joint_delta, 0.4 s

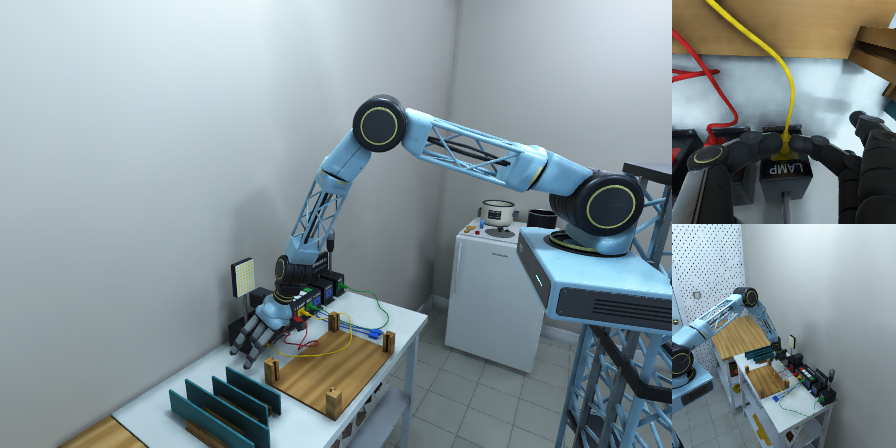R joints -10 66 -8 90 56 5 -118, 863 50 41, 37 -1 -93, 30 95 11, 6, tips 0 -14 158, 30 94 176, 0 16 161, -30 95 176. Torso joints 757. Camera 382 921 710, 27 -92 -28, -96 -29 1

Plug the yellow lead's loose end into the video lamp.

R500499499500500501501502t500499500i500500500m500501500r500499500
